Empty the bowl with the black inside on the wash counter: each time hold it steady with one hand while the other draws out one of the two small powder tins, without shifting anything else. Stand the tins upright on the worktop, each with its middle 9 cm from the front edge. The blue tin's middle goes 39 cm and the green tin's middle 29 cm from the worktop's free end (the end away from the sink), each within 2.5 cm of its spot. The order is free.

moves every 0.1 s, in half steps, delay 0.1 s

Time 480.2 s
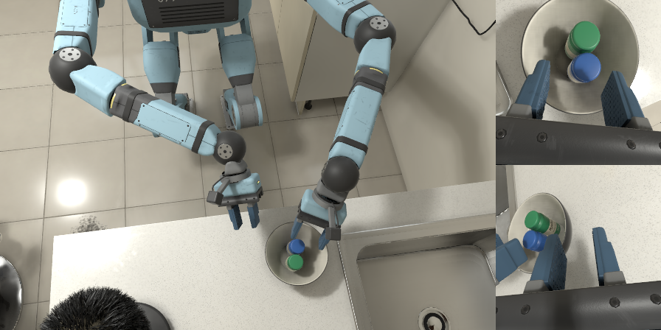C567 R507712295523554419407536498031e406680379 L540717289471577442406491534057e586686411

R525508473497500499500
R516506482
R507502490
hold
hold
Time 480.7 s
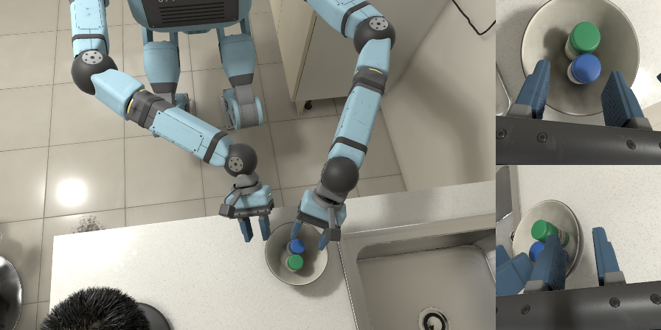C567 R512714290523554419407536498031e416684380 L540717289472577442406491534057e586686410

R506508489
R512520477 L500500500
R516532467 L500500500500502500500
R518538461
R517536464
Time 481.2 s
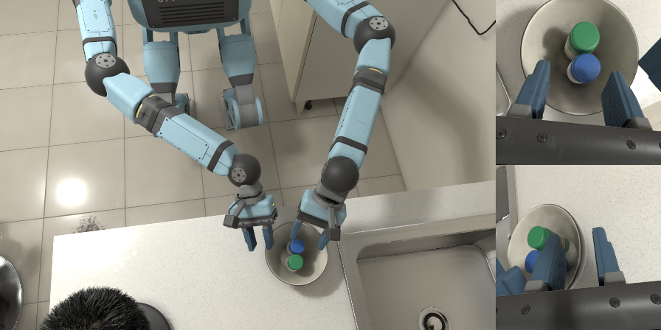C567 R514718285523554419407536498031e422688381 L540717289471576442407491535057e586686411

R513532470
R508522479
R505512487
R502506495
R502502499
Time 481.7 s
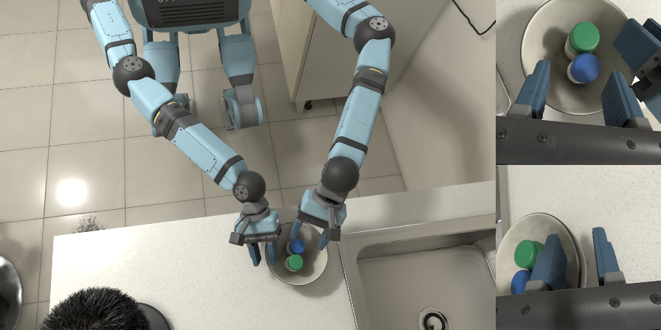C567 R517725278523554419407536498031e435696386 L540717289471576442407491535057e586686411

hold
R500500500500500500476
R500500500
hold
hold
